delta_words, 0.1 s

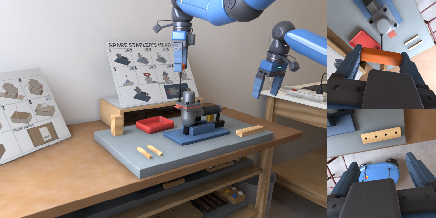R 383 216 1036, -11 98 17, 83 0 55, 94. L 64 124 1019, 0 100 0, -25 0 -97, 75. Base. Camera 419, 1 27 96, 100 -2 0

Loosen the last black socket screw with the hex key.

R right 0 L down 3 cw 5 close 10 B500500500
